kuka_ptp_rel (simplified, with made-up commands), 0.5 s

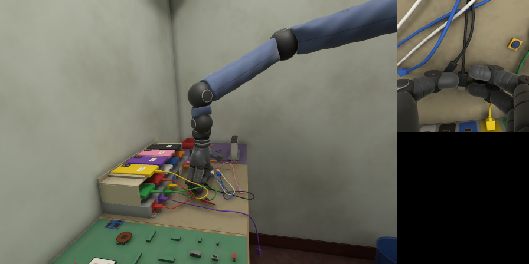R joints 87 22 -113 83 -65 -6 60, 851 -109 809, 9 -4 -100, -1 100 -4, 13, tips 0 -17 156, 15 18 158, -15 19 158. Torso joints 785. Base. Camera 495 499 1200, 49 -84 -23, -87 -49 -5

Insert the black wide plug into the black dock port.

PTP_REL {A1 -0.35, A2 -0.47, A3 -0.20, A4 -0.62, A5 -0.17, A6 -0.21, A7 0.01}
GRIP(19.5)
SET_thumb({thumb_x 0.0, thumb_y -7.9, thumb_z 5.4})
SET_index({index_x 0.0, index_y 4.0, index_z 2.5})
SET_middle({middle_x 0.0, middle_y 2.8, middle_z 2.9})
